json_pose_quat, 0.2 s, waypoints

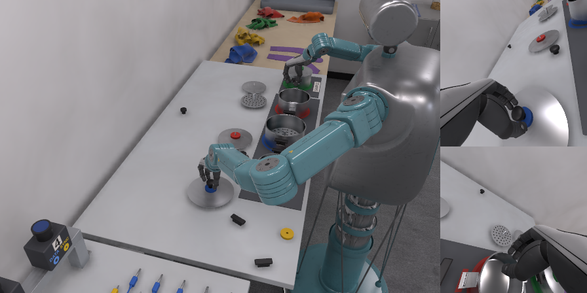R 439 -302 1024, 0 0 -100, 97 -23 0, 22, tips 15 28 125, 21 66 125, 4 65 125. L 466 320 904, -1 0 -100, -88 47 1, 38, tips 15 -20 124, 21 -73 125, 4 -73 126. Base. Camera -79 1145 1796, 42 -68 -60, -85 -52 0
{"right": {"position": [0.439, -0.302, 1.024], "rotation": [0.002, -0.785, -0.620, -0.001], "gripper": 0.022, "thumb": [0.015, 0.028, 0.125], "index": [0.021, 0.066, 0.125], "middle": [0.004, 0.065, 0.125]}, "left": {"position": [0.466, 0.320, 0.904], "rotation": [0.004, 0.516, -0.856, -0.001], "gripper": 0.038, "thumb": [0.015, -0.020, 0.124], "index": [0.021, -0.073, 0.125], "middle": [0.004, -0.073, 0.126]}, "base": [0.000, 0.000, 0.000]}

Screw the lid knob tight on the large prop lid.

{"right": {"position": [0.439, -0.302, 1.023], "thumb": [0.015, 0.029, 0.125], "index": [0.021, 0.065, 0.125], "middle": [0.004, 0.065, 0.126]}, "left": {"position": [0.467, 0.320, 0.903], "rotation": [0.002, 0.646, -0.763, -0.001], "thumb": [0.015, -0.021, 0.124], "index": [0.021, -0.074, 0.125], "middle": [0.004, -0.074, 0.126]}}
